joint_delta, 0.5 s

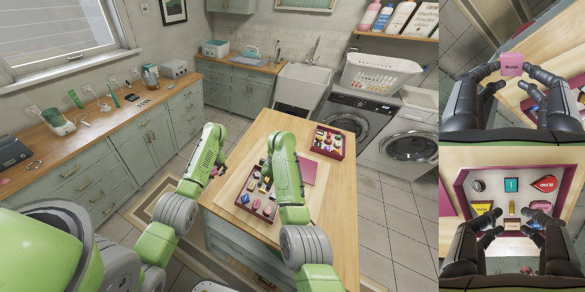R joints -14 8 59 43 125 143 -27, 548 -67 108, 0 0 -100, -97 26 0, 30, tips 19 -23 147, 18 23 147, -18 23 147, -18 -23 147. L joints -4 3 69 33 131 133 -96, 552 175 88, 0 0 -100, 62 -78 0, 34, tips 18 24 147, 18 -26 147, -18 -18 145, -18 19 145. Torso joints 774. Base. Head 15 45. Camera 95 39 746, 69 17 -70, 26 -97 1

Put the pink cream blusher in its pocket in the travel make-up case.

R501501454522531458530492t500503500i500496499m500496499r500504500 L500498500503501498501486t500495499i500507499m500500500r500500500 B500500500
